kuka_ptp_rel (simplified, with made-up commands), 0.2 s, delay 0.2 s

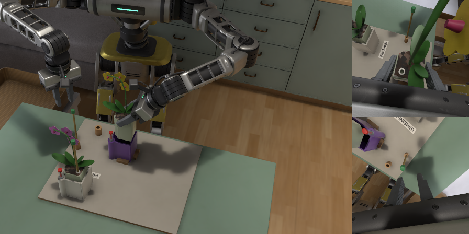R joints 113 31 -106 90 -71 87 14, 473 -132 221, 0 0 -100, 66 -75 0, 29. L joints 91 41 -92 89 -52 61 -59, 480 56 191, -8 -70 -71, -99 12 0, 58. Torso joints 388. Base. Camera 1406 253 1120, -71 -3 -70, -11 99 7

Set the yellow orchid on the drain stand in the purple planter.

L: PTP_REL {A1 -0.10, A2 -0.18, A3 -0.05, A4 -0.02, A5 -0.10, A6 -0.19, A7 0.06}
L: GRIP(55.2)
